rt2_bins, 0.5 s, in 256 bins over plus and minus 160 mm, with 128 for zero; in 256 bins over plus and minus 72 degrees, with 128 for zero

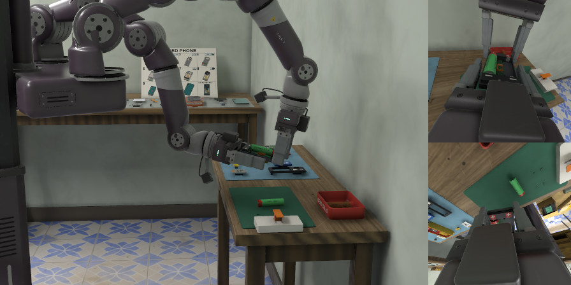R 483 -312 113, -13 15 -98, -76 -65 1, 57. L 454 -279 103, 64 -75 -19, -76 -65 0, 76. Base. Camera -394 -1396 467, 52 83 -22, 85 -53 0

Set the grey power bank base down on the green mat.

0 128 128 127 128 127 128 127 103 199 144 128 128 135 49 128 128 128
